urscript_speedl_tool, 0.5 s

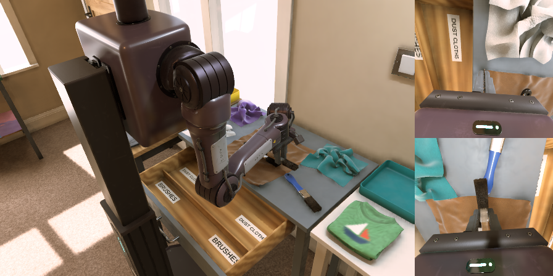R 199 747 850, 8 100 5, -79 9 -61, 21. L -54 792 988, 8 99 6, 79 -10 61, 2. Base. Camera 1613, -6 59 80, 100 10 0

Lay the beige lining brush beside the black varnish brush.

speedl(in_tool([-0.137, 0.034, 0.017, -0.04, -0.01, 0.00]), a=5) # right
rq_move(213) # right
speedl(in_tool([0.000, 0.000, 0.000, 0.00, 0.00, 0.00]), a=5) # left
rq_move(249) # left
set_base([0.000, 0.000, 0.000])
